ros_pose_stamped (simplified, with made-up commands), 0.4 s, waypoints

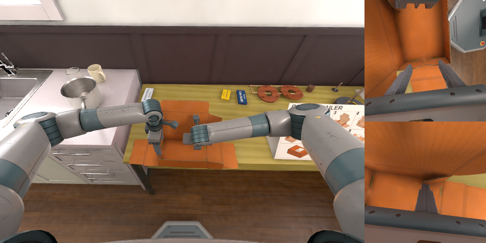R 561 -69 845, 41 0 -91, -4 -100 -1, 0. L 527 111 884, 2 0 -100, -100 5 -2, 77. Base. Head 0 52. Camera 125 0 1586, 62 0 -79, 0 -100 0
right_pose: {position: {x: 0.5615, y: -0.0691, z: 0.8454}, orientation: {x: -0.978, y: 0.019, z: -0.209, w: 0.002}}
right_gripper: {position: 0.0000}
left_pose: {position: {x: 0.5269, y: 0.1110, z: 0.8839}, orientation: {x: -0.690, y: 0.724, z: -0.007, w: 0.004}}
left_gripper: {position: 0.0770}
base: {forward: 0.0000, left: 0.0000, turn_left: 0.000}
head: {pan: 0.000, tilt: 0.906}

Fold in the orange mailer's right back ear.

right_pose: {position: {x: 0.5028, y: -0.0858, z: 0.9056}, orientation: {x: -0.993, y: 0.020, z: -0.120, w: 0.004}}
right_gripper: {position: 0.0003}
left_pose: {position: {x: 0.5287, y: 0.1123, z: 0.8688}, orientation: {x: -0.693, y: 0.721, z: -0.004, w: 0.000}}
left_gripper: {position: 0.0793}
base: {forward: -0.0002, left: 0.0000, turn_left: 0.000}
